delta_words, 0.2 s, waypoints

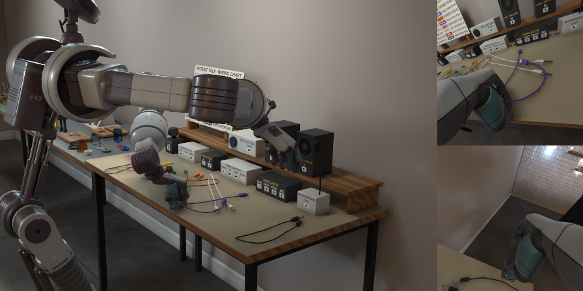R 225 531 1672, 21 97 15, 58 0 -81, 20, tips 24 30 133, 25 87 135, 9 54 93. L -146 767 1934, 18 98 -10, -50 0 -87, 0, tips 24 -50 131, 29 -64 132, 8 -55 82. Base. Camera 1571, 0 26 97, 100 0 0

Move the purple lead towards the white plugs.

R right 0 open 1t500500500i499501499m500500500 L right 0 open 19t500520503i497477503m500501509 B500500500
